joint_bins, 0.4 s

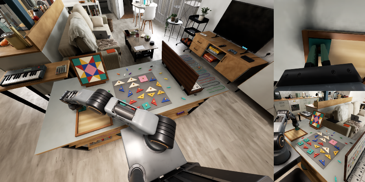R joints -49 69 52 -6 52 39, 489 467 35, 14 4 -99, 22 -97 0, 12. Torso joints 518. Base. Camera 9 142 736, 55 -20 -81, -34 -94 0

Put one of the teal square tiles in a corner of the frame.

128 128 127 128 128 128 72 128 128 128 128
